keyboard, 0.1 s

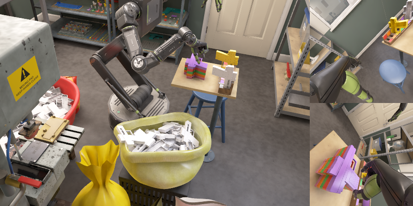R 313 851 1417, 41 88 -24, 50 1 87, 40, tips 15 9 125, 15 85 126, 6 43 74, -10 40 66, -21 39 60. L 415 713 1863, 0 100 0, -88 0 48, 96, tips 15 12 123, 21 -106 124, 4 -106 125, -13 -107 122, -28 -104 102. Base. Camera 975, 3 65 76, 100 -4 0

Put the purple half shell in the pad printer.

R> d4 f9 s2
